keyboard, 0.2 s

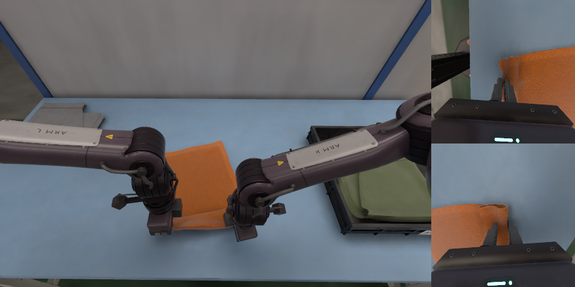R 61 629 238, -5 97 23, 22 24 -95, 23. L -126 580 207, 0 100 -10, -4 10 99, 5. Base. Head 0 49. Camera 647, 0 75 66, 100 0 0

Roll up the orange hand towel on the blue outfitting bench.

R> s2 i2 x2
